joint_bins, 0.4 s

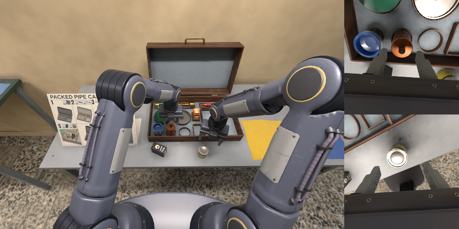R joints -12 34 -10 115 -25 36 45, 412 -181 143, 0 0 -100, -33 -94 0, 80. L joints -30 62 -14 78 -9 49 29, 532 6 117, 1 0 -100, 0 -100 0, 53. Torso joints 593. Base. Head 0 52. Camera 49 -1 800, 62 0 -79, 0 -100 0

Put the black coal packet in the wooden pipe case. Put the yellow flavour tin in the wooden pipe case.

128 130 127 129 127 125 129 186 124 119 122 138 133 128 145 123 128 128 128 128 128 128
